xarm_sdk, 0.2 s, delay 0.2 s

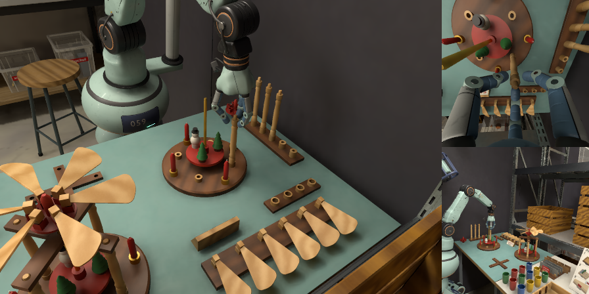R 464 122 985, 1 6 -100, 46 88 6, 29, tips 0 -22 146, 19 11 146, -19 11 147. Base. Camera 1016 -296 1432, -65 44 -62, 54 84 4
arm.set_servo_cartesian([463.6, 122.5, 985.1, 176.7, -0.9, 152.4])
arm.set_gripper_position(171)
arm.move_thumb(0.0, -22.1, 146.4)
arm.move_index(19.3, 11.4, 146.4)
arm.move_middle(-19.3, 11.3, 146.5)
base.move(0.0, 0.0, 0.0)

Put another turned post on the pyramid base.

arm.set_servo_cartesian([458.1, 143.5, 1025.3, 177.3, -0.9, 152.1])
arm.move_thumb(0.0, -21.2, 146.6)
arm.move_index(19.2, 11.1, 147.1)
arm.move_middle(-18.7, 11.0, 146.5)
base.move(-0.2, 0.1, 0.0)
